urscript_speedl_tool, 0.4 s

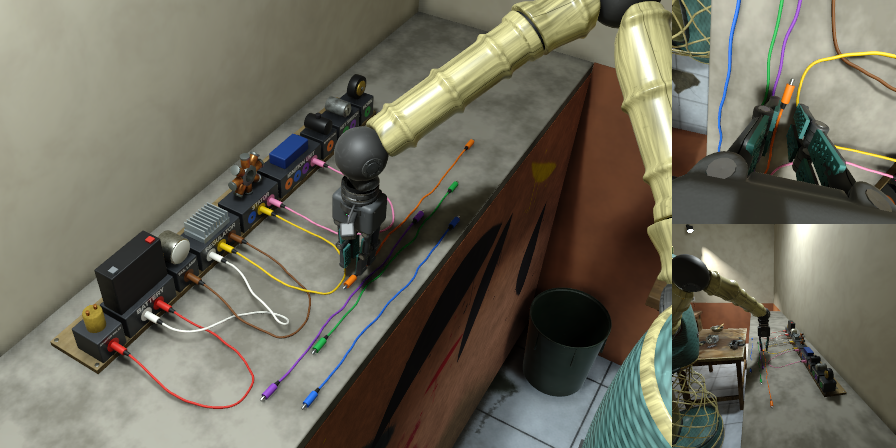R 42 986 998, 0 100 0, -83 -1 55, 21. Base. Camera 2053, 0 67 74, 100 0 0

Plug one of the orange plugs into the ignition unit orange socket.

speedl(in_tool([0.011, -0.008, 0.054, 0.00, 0.00, 0.06]), a=5)
rq_move(207)
set_base([0.000, 0.000, 0.000])
